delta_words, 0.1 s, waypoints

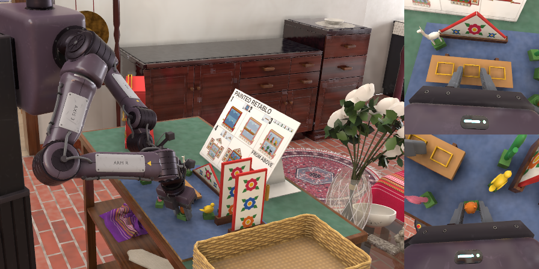R -24 797 1336, 21 91 36, 86 0 -51, 33. L -50 776 1516, 57 77 30, 46 0 -89, 41. Base. Camera 825, 2 37 93, 100 -4 0

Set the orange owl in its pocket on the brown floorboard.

R left 1 near 1 tipaway 1 close 32 L down 1 near 1 ccw 1 tipleft 1 close 10 B500500500
